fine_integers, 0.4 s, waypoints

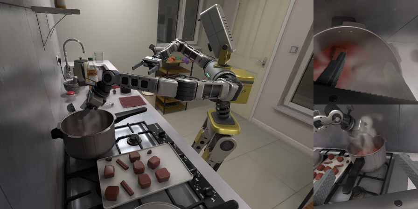R 501 76 331, 53 80 -27, 84 -55 0, 110. L 709 385 212, 65 10 -76, 31 -94 15, 65. Base. Camera 354 988 582, 5 -89 -45, -99 -8 6
50142,7588,33074,-18751,-10173,-14204,11000,70878,38500,21202,28685,5371,10875,6514,0,0,0

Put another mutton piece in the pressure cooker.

50097,7666,33102,-18758,-10175,-14207,11000,55576,45034,21397,29579,6023,7776,6514,-3,-1,-3
